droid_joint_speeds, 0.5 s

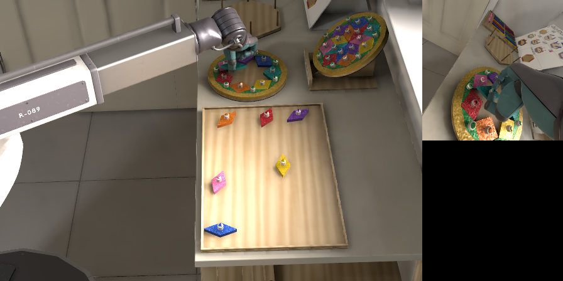R joints -42 90 216 29 -65 -53, 561 576 34, 1 0 -100, 4 100 0, 0, tips 18 35 104, 19 58 104, 7 33 77, -8 29 70, -17 31 62. Torso joints 511. Camera 874 -870 1154, -19 70 -68, 97 22 -4

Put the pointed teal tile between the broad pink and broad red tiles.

[0.00, -0.05, -0.003, 0.00, 0.05, 0.00, 1.00, 0.000, 0.000, 0.000, 0.000, 0.000, 0.000, 0.000, 0.000, 0.000, 0.000, 0.000, 0.000, 0.000, 0.000, 0.000, 0.000]
